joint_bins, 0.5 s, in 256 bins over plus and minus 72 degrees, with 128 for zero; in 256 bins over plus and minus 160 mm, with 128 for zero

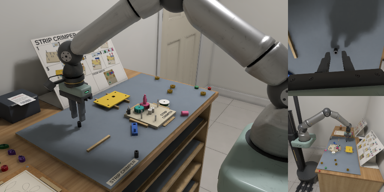R joints -5 52 20 77 -20 55 -61, 636 183 52, -1 0 -100, 100 0 -1, 29. Torso joints 496. Base. Camera 23 670 486, 51 -74 -43, -82 -57 1

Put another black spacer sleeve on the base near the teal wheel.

128 130 127 128 127 125 128 68 128 128 128 128
